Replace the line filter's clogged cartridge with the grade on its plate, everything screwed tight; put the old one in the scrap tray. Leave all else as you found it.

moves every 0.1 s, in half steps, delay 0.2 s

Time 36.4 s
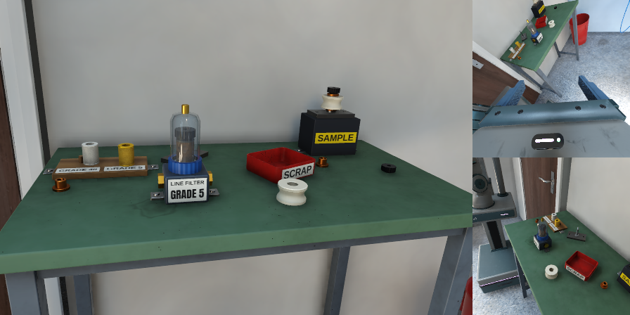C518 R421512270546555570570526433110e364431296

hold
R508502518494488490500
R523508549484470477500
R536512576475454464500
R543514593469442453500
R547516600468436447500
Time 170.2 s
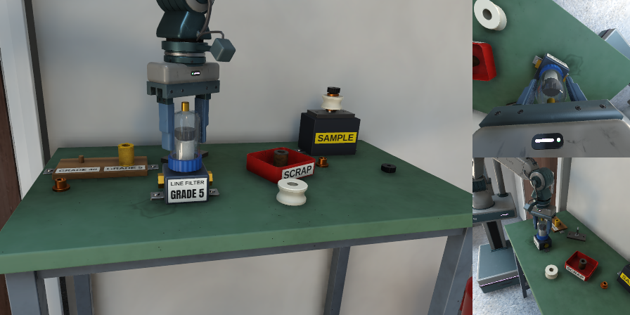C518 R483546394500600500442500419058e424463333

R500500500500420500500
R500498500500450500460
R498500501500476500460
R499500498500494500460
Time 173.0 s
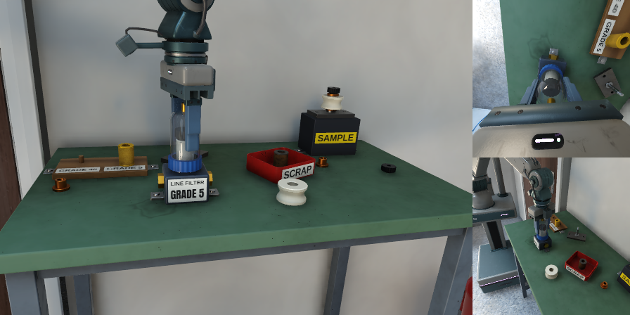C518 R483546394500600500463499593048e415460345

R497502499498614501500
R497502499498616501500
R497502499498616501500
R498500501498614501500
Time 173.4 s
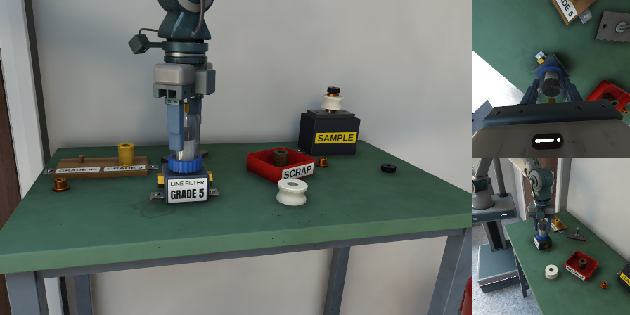C518 R483546394500600500544500590048e412460350

R498500501498614501500
R498500501500614500500
R498500501500614500500
R498500501500614500500
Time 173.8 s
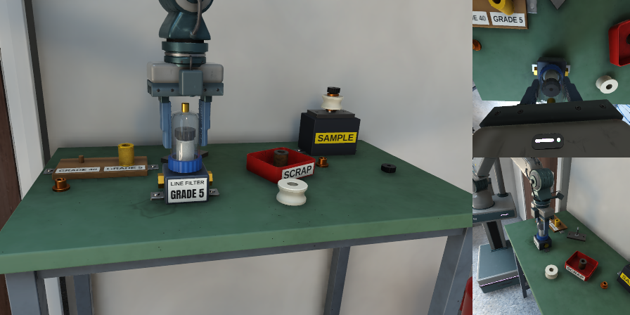C518 R483546394500600500597500526048e409461355

R498500501500608500500
R498500501500568500500
R498500501500526500500
hold
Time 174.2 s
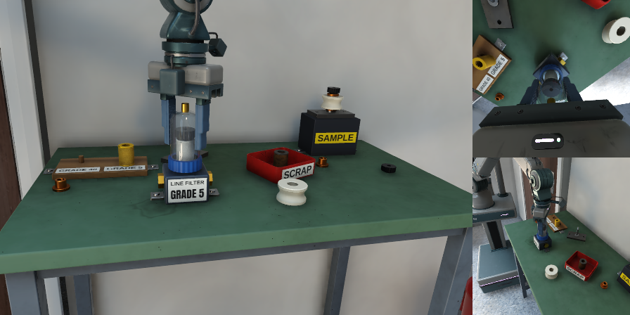C518 R482547394499600500587501450048e406463360

hold
R500500500500498500510
hold
R499500498500492500500
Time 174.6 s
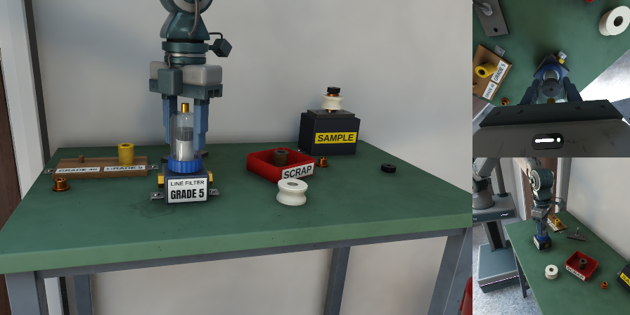C518 R482547394499600500584501446053e405463361

R501500497500454500500
R502500499500412500500
R500500500500392500500
R500500500500388500500
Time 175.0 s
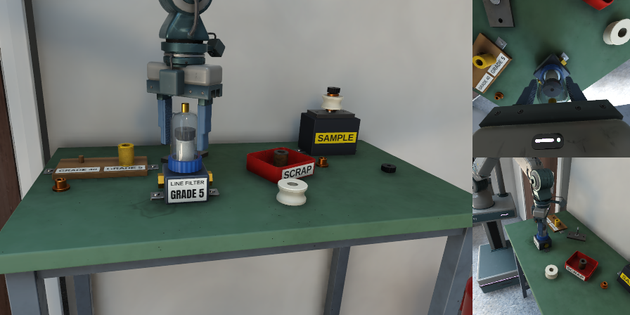C518 R482547395499600500594501466058e406463360

R500500500499388503500
R500498500499388503500
R500500500501388502500
R499500498500388500500
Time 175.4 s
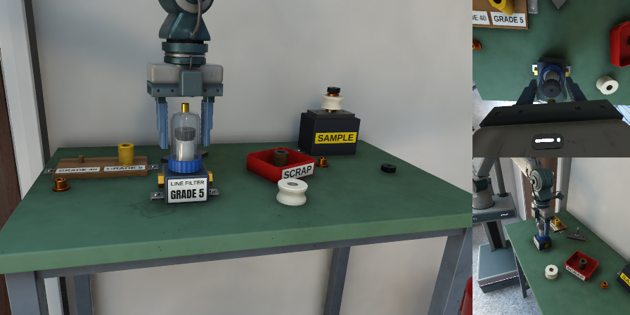C518 R482547394499600499589501546058e409461355

R499500498500388500500
R500500500501388502500
R500500500501388502500
R502500499500388500500
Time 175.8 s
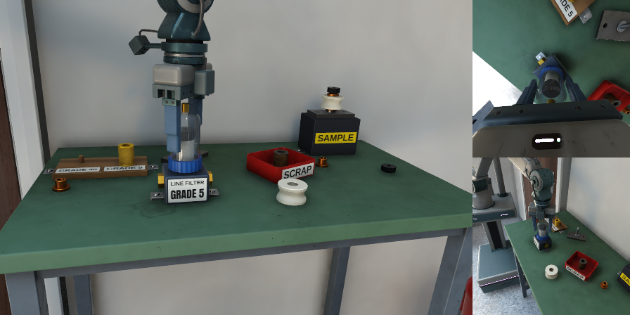C518 R482547394499600499526501597058e412460350

R500500500500388500500
R500500500501388502500
R500500500501388502500
R500500500500388500500
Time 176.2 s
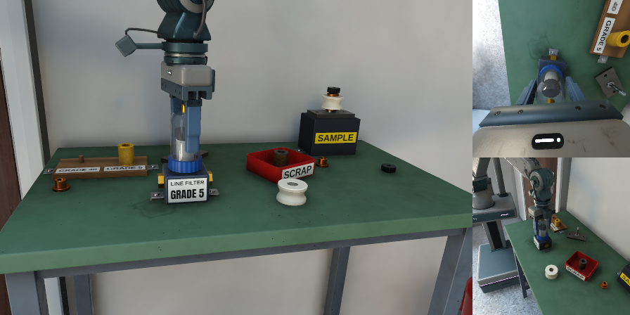C518 R482547394499600500447500585058e415460345

R499500498500388500500
R499500498500390500500
R500500500500390500500
R500500500500388500500
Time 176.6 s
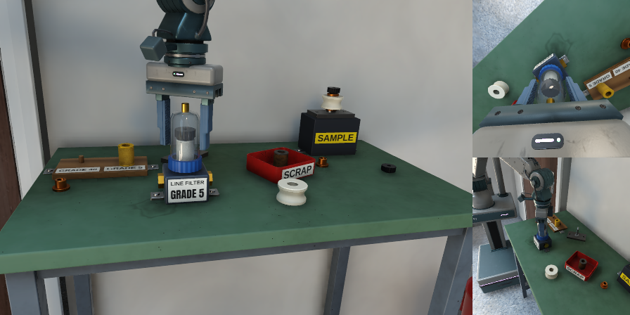C518 R483547394499600500402499518058e419461340

R500500500501388502500
R500500500501388502500
R500500500500388500500
R500498500500388500500
